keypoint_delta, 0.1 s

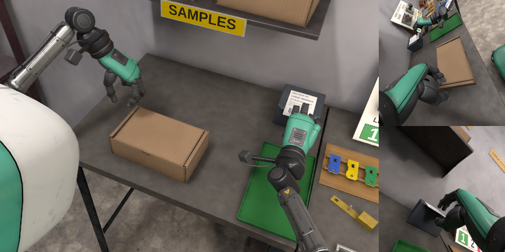R 307 619 637, 36 50 79, 20 -87 45, 26, tips 15 26 125, 23 67 126, 6 67 126, -10 40 66, -22 39 60. L -153 572 649, -14 99 1, -98 -14 10, 25, tips 15 -27 124, 23 -67 125, 6 -67 125, -10 -40 66, -22 -39 59. Base. Camera 1549, 2 71 70, 100 -3 0

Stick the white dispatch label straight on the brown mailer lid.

R506500515500503498502495502t500500500i500500500m500500500r500500500l500500500 L500500500504500499495499500t500500500i500500500m499500500r500500500l500500500
